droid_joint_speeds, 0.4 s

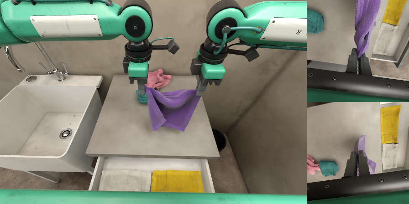R joints 117 42 -99 121 -69 89 -13, 456 -149 1153, 0 -1 -100, -100 0 0, 5. L joints 110 27 -91 114 110 -91 -4, 456 44 1155, 0 1 -100, -100 2 0, 4. Torso joints 671. Base. Camera 134 1 1459, 66 1 -75, 2 -100 0

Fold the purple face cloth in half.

[0.00, 0.00, 0.00, 0.00, 0.00, 0.00, 0.00, 0.97, -0.02, 0.02, 0.02, 0.02, -0.02, 0.01, -0.07, 1.00, 0.000, 0.000, 0.000, 0.000]
